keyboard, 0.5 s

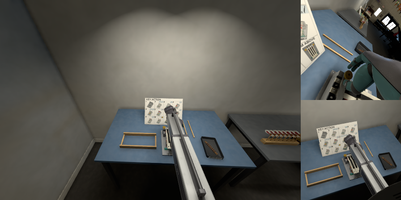R 258 757 662, -8 100 1, 98 8 -16, 35, tips 15 23 122, 23 72 123, 6 73 123, -9 31 78, -18 32 70. Base. Camera 872, 0 56 83, 100 0 0

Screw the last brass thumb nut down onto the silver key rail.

> a1 w1 q55
